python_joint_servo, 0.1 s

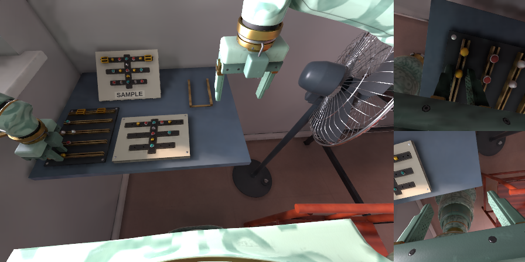R joints 104 35 -80 113 -124 125 35, 421 -127 242, 0 0 -100, 0 -100 0, 90. L joints 79 76 -92 109 -135 91 -80, 411 430 25, 1 13 -99, 100 0 1, 22. Torso joints 310. Base. Camera 148 -5 505, 55 -4 -83, -8 -100 0
right.servo_j([1.821, 0.619, -1.399, 1.979, -2.160, 2.182, 0.619])
right.gripper.move(0.090)
left.servo_j([1.379, 1.324, -1.605, 1.910, -2.361, 1.586, -1.392])
left.gripper.move(0.022)
torso.move(0.310)
base.move(0.000, 0.000, 0.000)

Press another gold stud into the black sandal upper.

left.servo_j([1.378, 1.323, -1.605, 1.909, -2.362, 1.584, -1.390])
